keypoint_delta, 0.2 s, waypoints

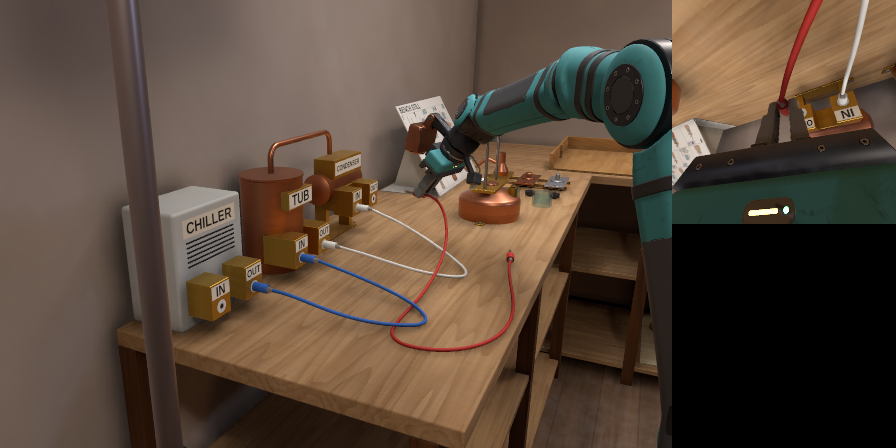R 197 323 1308, -44 79 44, -70 1 -71, 14. Camera 443, 0 29 96, 100 1 0

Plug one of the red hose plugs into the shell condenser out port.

R482523545461501462489501475
